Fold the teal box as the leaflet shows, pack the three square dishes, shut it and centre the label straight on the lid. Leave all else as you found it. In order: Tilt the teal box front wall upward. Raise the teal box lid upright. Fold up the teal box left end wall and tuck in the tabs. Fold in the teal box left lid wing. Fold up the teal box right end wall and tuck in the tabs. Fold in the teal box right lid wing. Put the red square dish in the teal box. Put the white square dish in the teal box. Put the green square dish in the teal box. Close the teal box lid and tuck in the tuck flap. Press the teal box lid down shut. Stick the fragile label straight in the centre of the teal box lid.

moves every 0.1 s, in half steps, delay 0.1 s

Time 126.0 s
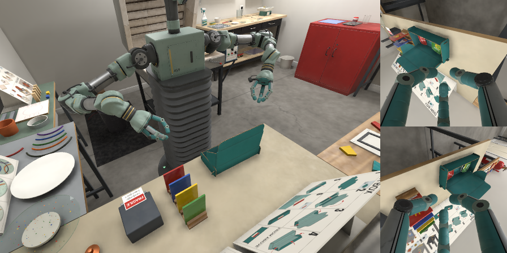C539 R466626393574567492566426492025t500479647i518510647m482511647e360599430 L582626455467567434530574560026t500521647i518490647m482490647e612582564

R515482498495492507500e530520471 L486506487502510492500t500499499i499501499m502501499
R536466495490482515500 L474514476504518484500t500495498i495503498m506503497
R559450491484474521500 L465524463506528474500t500498500i499501500m502501500
R575444486482468524500 L459528454507532468500t500497499i496502498m504503498
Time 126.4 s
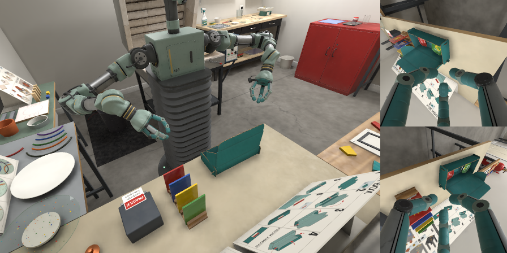C539 R467625393572569493568427495025t500479647i518510647m482511647e363601427 L580627454466568435534573559023t500520646i517490646m484491646e612585561

R584444486479466528500 L456532449508536465500t500493497i491505496m509505496
R590446484478464529500 L452532449509538464500t500501501i501499501m498499501
R596450486477464532500 L449532449509538464500
R600456486478462529500 L449532449508538463500
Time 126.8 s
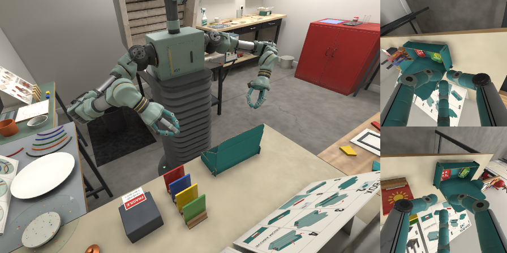C539 R479617391563578498577438514025t500479647i518510647m482511647e381602411 L574633447467576444556563554010t500514644i511494644m490494644e614595546

R604462484478462529500 L449532449507538464500
R607470484478462529500 L449532449507538464500
R607476484478464529500e659454447 L449532449508538463500
R607482484476464530500e657456460 L449532449508538463500
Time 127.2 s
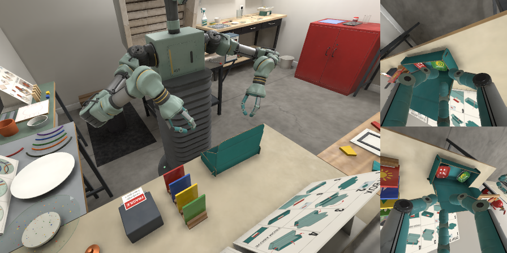C539 R494612388550587500580453537025t500479647i518510647m482511647e404595397 L567638439472584454577548542022t500519647i516491646m484491647e613601528

R607490484478464529500e655458472 L448532447508538463500
R605496485478464529500e652458483 L447532448509538464500
R603500486478464529500e652464495 L447532448509538464500
R601506487478464529500 L448534450509540464500
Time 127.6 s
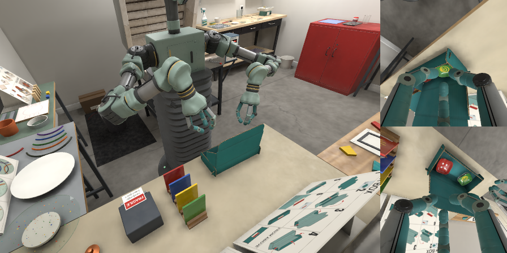C539 R511611385536593498577471557025t500479647i518510647m482511647e428588392 L559644431481591463591530527022t500519647i516490646m483491647e609604510

R599512487478464529500 L448534450507540464500
R595516489478464529500 L448534450507540464500
R591522489478464529500 L457528458505532469500
R585524490478464529500 L471516473504520479500
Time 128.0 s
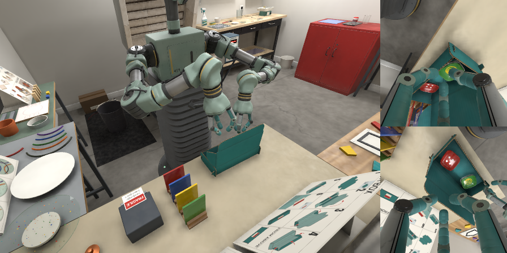C539 R526613382521598493567490573025t500479647i518510647m482511647e449583393 L552650423491595470599511508022t500519647i516490646m483491647e601605493

R568524493480470525500 L484506488
hold
R519506501492490507500
hold
